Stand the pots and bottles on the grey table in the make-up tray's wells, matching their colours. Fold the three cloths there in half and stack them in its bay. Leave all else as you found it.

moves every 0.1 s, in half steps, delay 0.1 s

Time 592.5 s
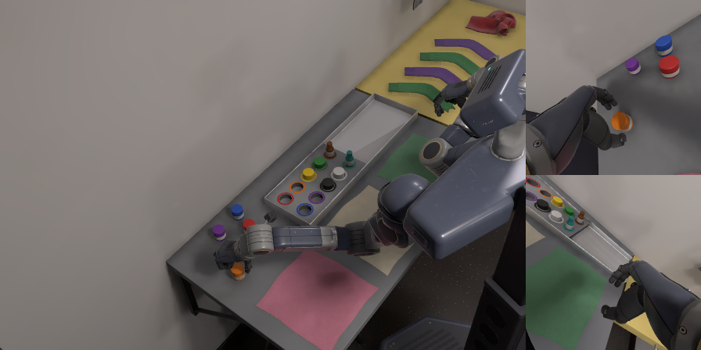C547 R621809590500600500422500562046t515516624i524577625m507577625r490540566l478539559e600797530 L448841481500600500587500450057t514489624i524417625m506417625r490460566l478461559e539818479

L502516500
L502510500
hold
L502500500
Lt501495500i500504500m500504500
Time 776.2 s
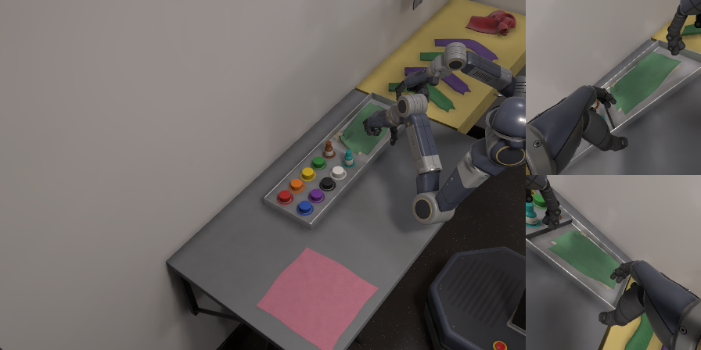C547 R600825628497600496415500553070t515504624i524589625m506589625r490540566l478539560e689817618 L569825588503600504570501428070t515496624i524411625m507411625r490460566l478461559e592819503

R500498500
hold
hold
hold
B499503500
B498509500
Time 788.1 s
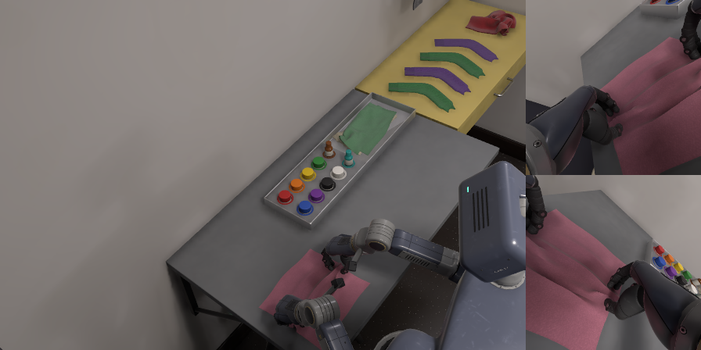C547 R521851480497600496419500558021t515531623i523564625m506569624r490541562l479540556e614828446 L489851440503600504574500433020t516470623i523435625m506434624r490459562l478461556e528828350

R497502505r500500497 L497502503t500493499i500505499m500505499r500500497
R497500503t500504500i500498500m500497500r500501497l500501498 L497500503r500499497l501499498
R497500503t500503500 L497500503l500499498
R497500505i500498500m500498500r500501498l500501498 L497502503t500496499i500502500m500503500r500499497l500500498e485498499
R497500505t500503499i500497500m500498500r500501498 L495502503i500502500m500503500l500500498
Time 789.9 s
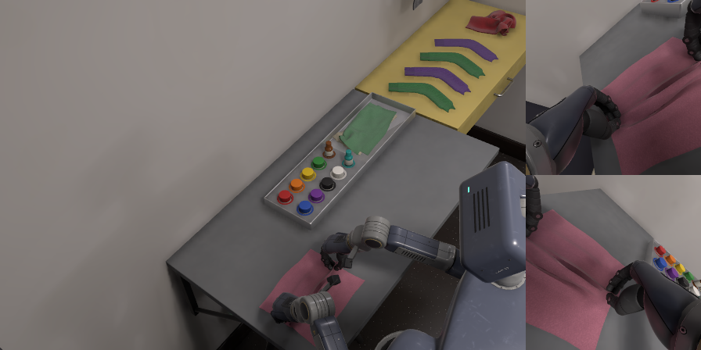C547 R519851482498600495419501558001t516541622i523556624m506558623r490543556l478542551e613826452 L487851442504600503574499433000t516459623i523447624m506446624r489457556l478458551e522827351

Rt500506498i499496499m500498499 Lt500492497i500502500m500503499
Rt501512496i499493498m500495498 Lt501487495i499505499m500506498
Rt501513495 Lt501486494i499505498
R500500500 L500500500m499506497
R500498500t501513495i498492498m499495499 Lt500487495i499505498m499506497
R502496500 L500496498t500489496i499505498
R502494500t501514495i498492497 L500492498
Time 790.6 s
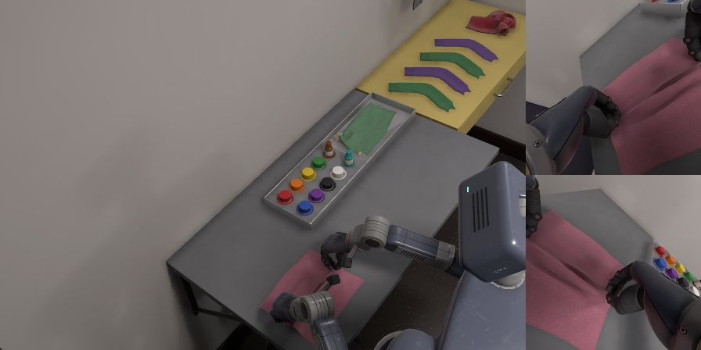C547 R519851482498600495419501558000t516542622i523555625m506556623r490543556l478542551e613826452 L487851442504600503574499433000t516454621i523447624m506449622r489457556l478458551e522827351

R501492498i499491497m500495498 L500490498i498507497
R501488498t501514495 L502488500
R502486500i498490497 L502486500i498508497m500503499
R502484500t501514495m500495498 L501484498
R501482498t501514494 L501482498
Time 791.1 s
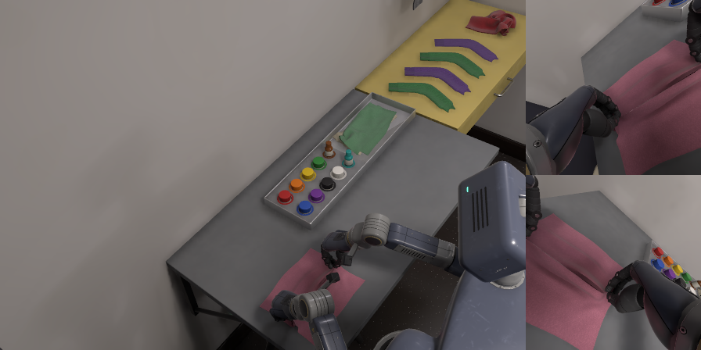C547 R519848482498600495419501558000t516543622i524554625m506555623r490543556l478542551e612826453 L487848442504600503574499433000t516453621i523446624m506450622r489457556l478458551e521827352

R501480498i498490496m500494498 L502480500t501491496m500503499
R500482500 L502482500
R500486500 L502486500
R502492500t502515494i498490496
R501496498 Lt501490496m500503498
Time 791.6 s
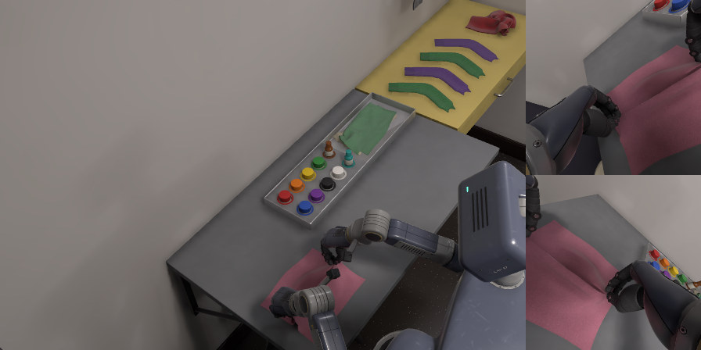C547 R519844482498600495419501558000t516543623i524554625m506554624r490543556l478542551e611825456 L487844442504600503574499433000t516453621i523446624m506451622r489457556l478458551e518826353

L500498498
Ri497490496m499494497
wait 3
L502500500t501494497i499506498m500501499r500500501l500500501
Lt500507501i500496500m500491502r500502504l501502504
L502498501t499521503i500486501m501483503r500502508l501502506
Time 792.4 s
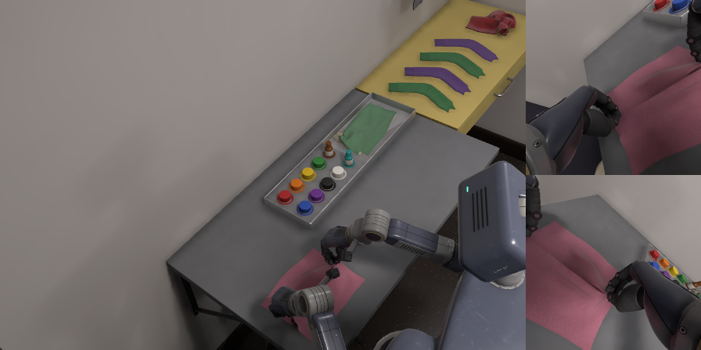C547 R519844482498600495419501558000t515544623i523554625m505554624r490543556l478542551e611825456 L487844442504600503574499433000t516453621i523446625m506450622r490457556l478458551e518826353

L502498501t499525504i501485501r500502508l501502506
L501500504t499519502i500487500m500486501l500501504
L501502504502502500500r500501503l500501503
L501502504502502501500t500503500i500497500
L502502501
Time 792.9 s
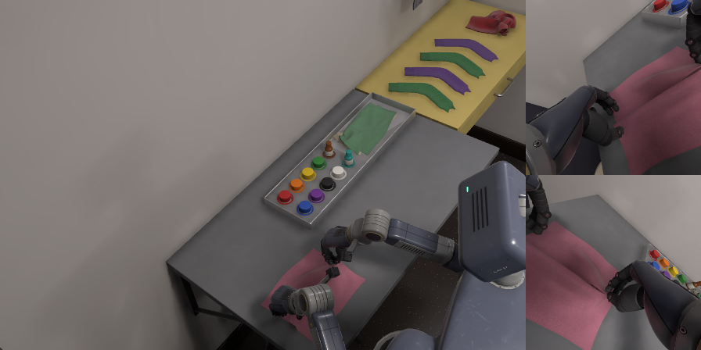C547 R519844482498600495419501558000t515544623i523554625m505554624r490543556l478542551e611825456 L487844443504600504574499432031t515477624i524430625m506431625r490460565l478461558e517826353

L502504501
L502508501
L502510501
L502512500
L500514498
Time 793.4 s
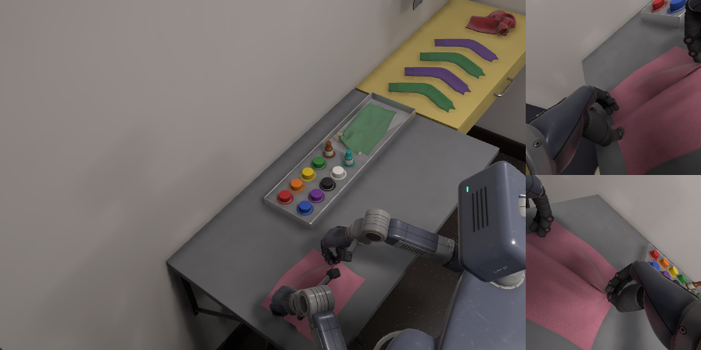C547 R519844482498600495419501558000t515544623i523554625m505554624r490543556l478542551e611825456 L487846444504600504573500432034t515478624i524429626m506429625r490460566l478461559e518826353

L500514498
L502512500
L502510500
L500506498
L500504498
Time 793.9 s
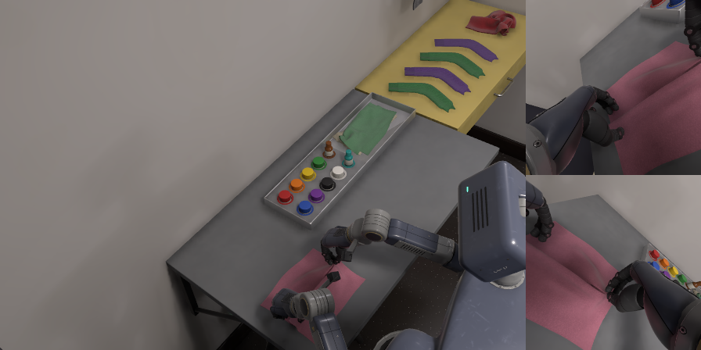C547 R519844482498600495419501558000t515544623i523554625m505554624r490543556l478542551e611825456 L487850444504600504573500432034t515478624i524429626m506429625r490460566l478461559e520827352

hold
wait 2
Lt500496500i500502500
L503500497t500491498i499504499m500503499r500499499l501499499
Lt500494500i500506500m500504500r500499500l501500500
L503500497t500496500i500505500r500500501
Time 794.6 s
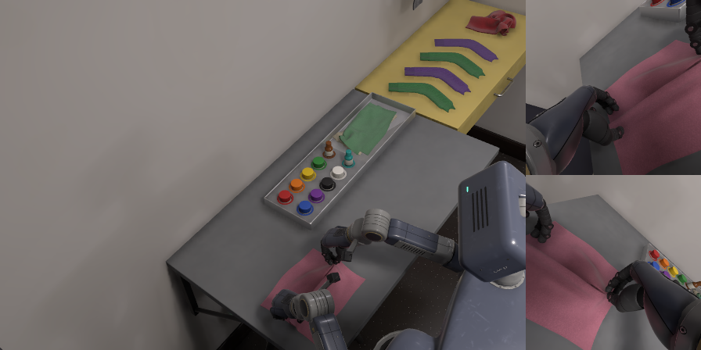C547 R519844482498600495419501558000t515544623i523554625m505554624r490543556l478542551e611825456 L487850444504600504573500432029t515475624i524430625m506430625r490460566l478461559e521827352

L503500497i500504500m500503501l500500501
L503500497t500497500i500505500m500504500
Lt500497500i500505500m500504500
L503500497t500497500m500505500
Lt500496500i500505500m500504500
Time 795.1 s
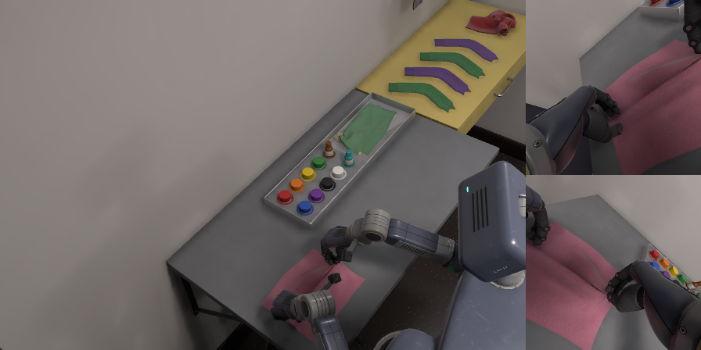C547 R519844482498600495419501558000t515544623i523554625m505554624r490543556l478542551e611825456 L487850444503600504573500432017t515469624i524438625m506436625r490460566l479461560e522827352

Lt500496500i500505500m500505500
L501502498t500496500i500505500m500505500
Lt500495500i500506500m500505500
Lt500494500i500506500m500506500
Lt500493499i500506499m500507499
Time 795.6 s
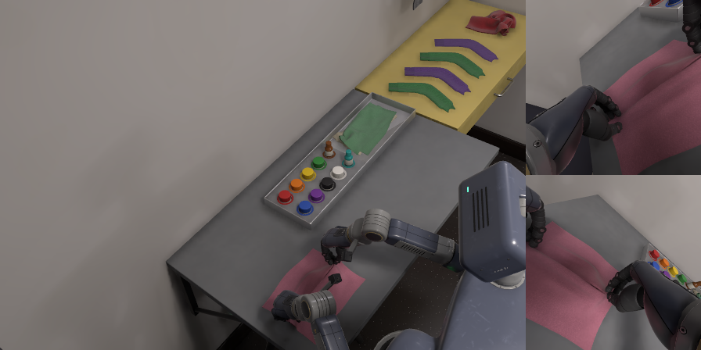C547 R519844482498600495419501558000t515544623i523554625m505554624r490543556l478542551e611825456 L488850443503600504573500432009t515467625i524445626m506440626r490460567l479461560e522827352

Lt500492499i500506499m500502499
Lt500492499i500505499
Li499504499
Lt500493497m499505498r500500499
Lt501485495i497505498m499510497r500500497l500500498
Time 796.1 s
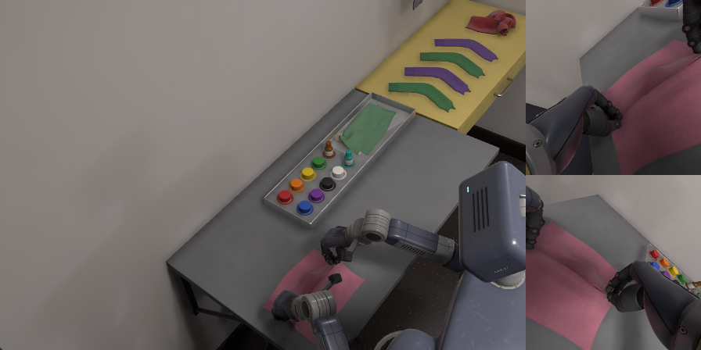C547 R519844482498600495419501558000t515544623i523554625m505554624r490543556l478542551e611825456 L488850443503600504573500432000t515462625i524452625m507442626r490460567l479461560e522827352

Lt502479491i497509496m499514495l501500497
Lt503479492i497509496r500500497
Lt503481492r500500497l501499497
Lm499510495r500500497
Lr500500497l500500498
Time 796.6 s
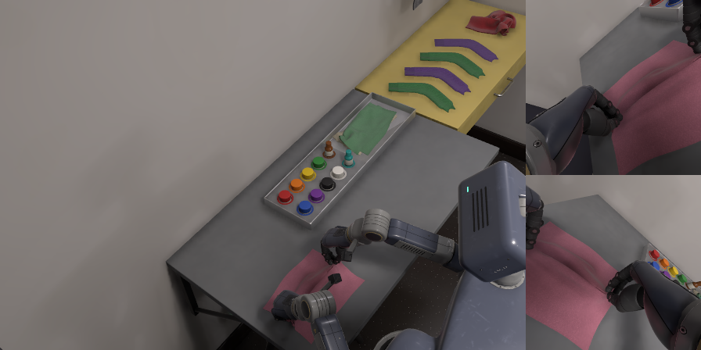C547 R519844482498600495419501558000t515544623i523554625m505554624r490543556l478542551e611825456 L488850443503600504573500432000t514457624i524454624m506446626r490460563l479461557e522827352

Lr500500497l500500498
Ll500500498
Lr500499497l500499498
Ll500499498
Ll500499498
Lr500499499
L501500498l500499499
L501498498r500499499
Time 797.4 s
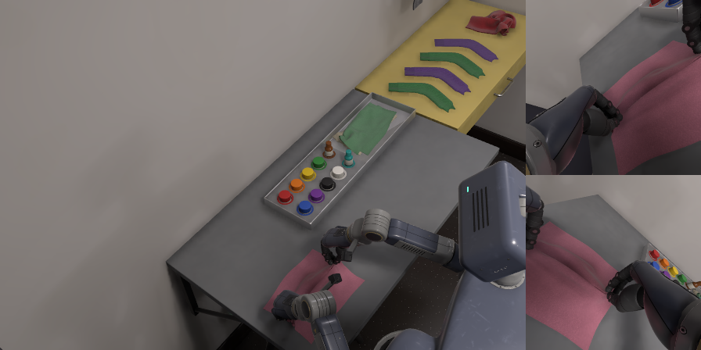C547 R519844482498600495419501558000t515544623i523554625m505554624r490543556l478542551e611825456 L488850444503600504573500432000t514457623i524454624m506446626r490459557l478459552e522827352

L500492498r500499499
L500486498r500499499
L502482500r500499499
L502478500
L501474498
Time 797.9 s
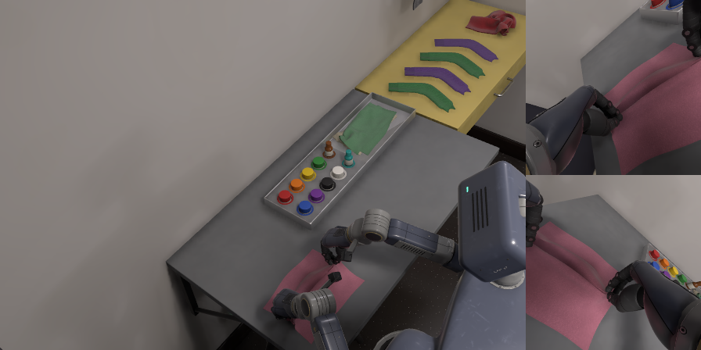C547 R519844482498600495419501558000t515544623i523554625m505554624r490543556l478542551e611825456 L488848443503600504573500432000t514456623i524454624m505446626r490458556l478458551e521827352

L501472498500502500500e474492504
L502474500
L500478500
L502482500
L501484498
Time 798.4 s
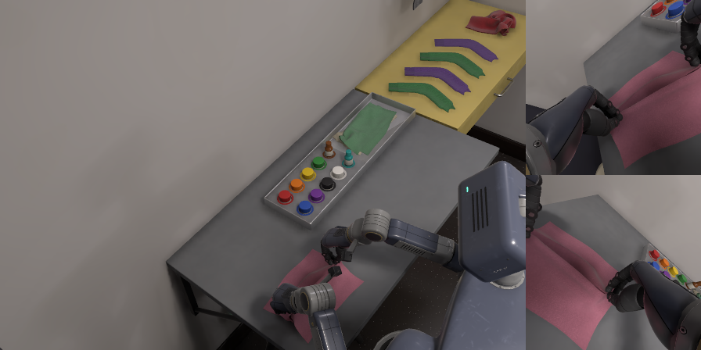C547 R519844482498600495419501558000t515544623i523554625m505554624r490543556l478542551e611825456 L488841443504600504573500432000t514456623i524454624m505446626r490457556l478458551e516825354

L501488498
hold
L500496500
Lm500510495
hold
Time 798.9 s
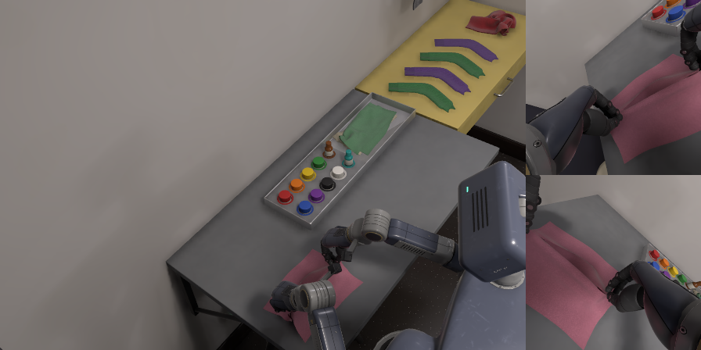C547 R519844482498600495419501558000t515544623i523554625m505554624r490543556l478542551e611825456 L488839443504600504573500432000t514456623i524453624m505446625r490457556l478458551e514825354

L501500498
hold
hold
hold
hold
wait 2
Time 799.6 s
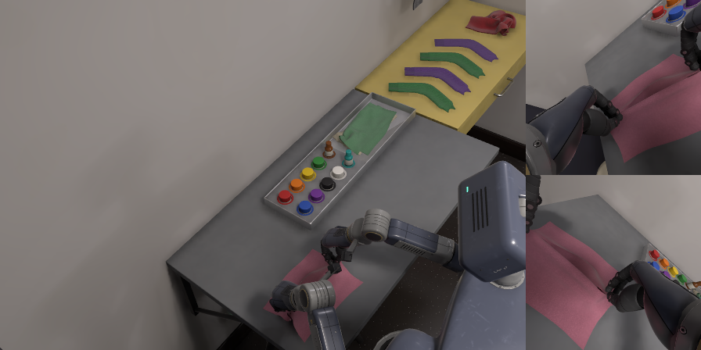C547 R519844482498600495419501558000t515544623i523554625m505554624r490543556l478542551e611825456 L488839443504600504573500432000t514456623i524453624m506446626r490457556l478458551e514825354

hold
hold
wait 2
Li497506497
hold
R502496500 L501496498t503487495i497505498m500506497r499499499l500500499
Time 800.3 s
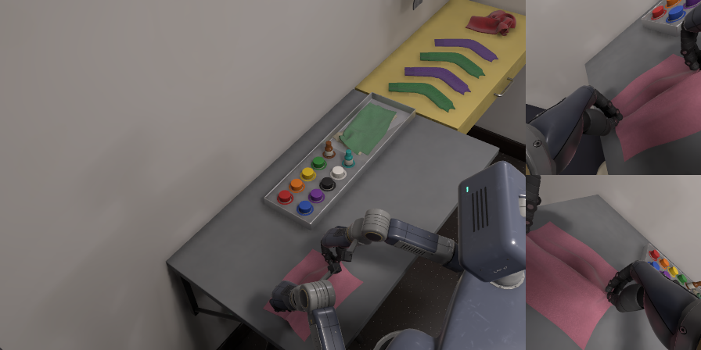C547 R519844482498600495419501558000t515544623i523554625m505554624r490543556l478542551e611825456 L488839443504600504573500432000t514454623i524453625m506448624r490457556l478458551e514825354

R502494500 L502494500t502497498i499501499m500502499r499499498l500499498
R502490500 L500492500t502502500i500499500m500499500r500499500l500500499
R500488498 L500490500r500501502l501501502
R500486498 L500488500m499500500r500501504l501502504
R502484500500502500500 L501486498r500501504
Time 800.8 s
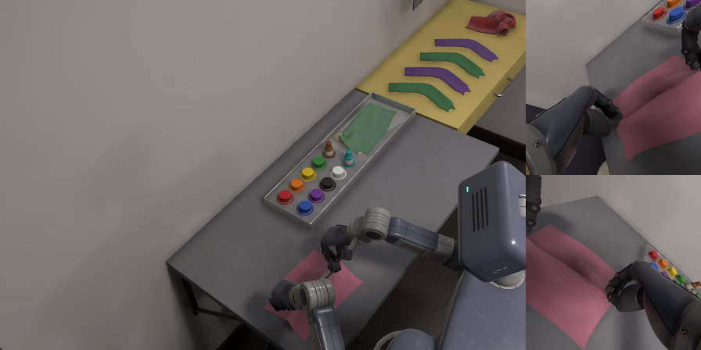C547 R519842482498600495419501558000t515544623i523554625m505554624r490543556l478542551e611825457 L488837443504600504573500432000t514456623i524450625m506447625r490457555l478458550e513824355

R502478500 L501482498r500501503l501501503
R502474500 L500478500
R500470500 L498474500
R500468500 L498472500m501501500
R500464500502502500500 L498468500t501500500
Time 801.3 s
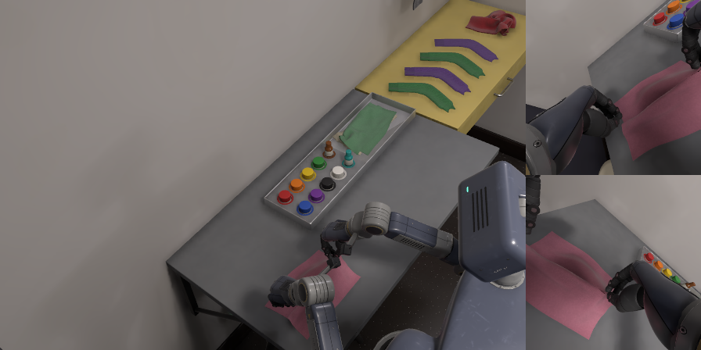C547 R519836482498600495419501559000t515544623i523554625m505554624r490543556l478542551e609823461 L487832444504600504573500432000t514456623i524450625m505447625r490459560l479460554e509823357

R500460498e487484530 L500466500500502500500
R501460498e487482532 L500466500m500501499
R502460500 L498466500
R500458500500502500500 L498466500
R500460498 L498466500
